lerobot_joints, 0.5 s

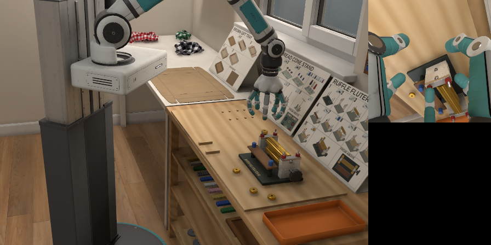R joints -35 46 94 0 40 79, 529 323 158, 0 -1 -100, 72 -70 0, 89, tips 0 -58 147, 47 -15 147, 30 41 147, -29 40 147, -47 -15 147. Torso joints 767. Base. Camera 838 -1255 792, -35 85 -40, 92 39 3
{"j1.pos": -34.6, "j2.pos": 46.4, "j3.pos": 94.3, "j4.pos": -0.4, "j5.pos": 39.5, "j6.pos": 79.1, "grip.pos": 56, "thumb_x.pos": 0.0, "thumb_y.pos": -57.7, "thumb_z.pos": 146.7, "index_x.pos": 46.6, "index_y.pos": -15.2, "index_z.pos": 147.0, "middle_x.pos": 29.9, "middle_y.pos": 41.2, "middle_z.pos": 147.2, "ring_x.pos": -28.6, "ring_y.pos": 39.7, "ring_z.pos": 147.0, "little_x.pos": -47.0, "little_y.pos": -15.2, "little_z.pos": 147.0, "t1.pos": 766.5, "forward.pos": 0.0, "left.pos": 0.0, "turn_left.pos": 0.0}

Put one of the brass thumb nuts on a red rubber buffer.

{"j1.pos": -39.8, "j2.pos": 53.9, "j3.pos": 86.7, "j4.pos": 0.0, "j5.pos": 39.4, "j6.pos": 60.3, "grip.pos": 35, "thumb_x.pos": 0.0, "thumb_y.pos": -38.0, "thumb_z.pos": 146.8, "index_x.pos": 31.2, "index_y.pos": -10.1, "index_z.pos": 147.1, "middle_x.pos": 19.8, "middle_y.pos": 28.0, "middle_z.pos": 147.2, "ring_x.pos": -19.5, "ring_y.pos": 26.9, "ring_z.pos": 147.0, "little_x.pos": -31.7, "little_y.pos": -10.1, "little_z.pos": 147.0, "t1.pos": 766.5, "forward.pos": 0.1, "left.pos": -0.1, "turn_left.pos": 0.0}
